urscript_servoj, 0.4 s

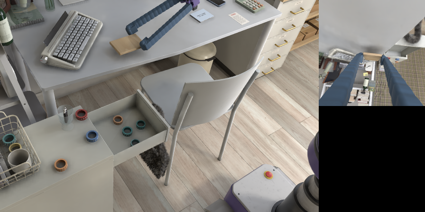R joints 2 77 68 73 69 38, 879 341 64, 1 90 -44, -100 1 1, 89. Torso joints 222. Camera -61 994 918, 50 -44 -75, -56 -82 11
servoj([0.0313, 1.3498, 1.1896, 1.2797, 1.2114, 0.6579])
rq_move(135)
set_torso([0.222])

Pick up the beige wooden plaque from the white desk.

servoj([0.0320, 1.3435, 1.1834, 1.2711, 1.2226, 0.6680])
rq_move(148)
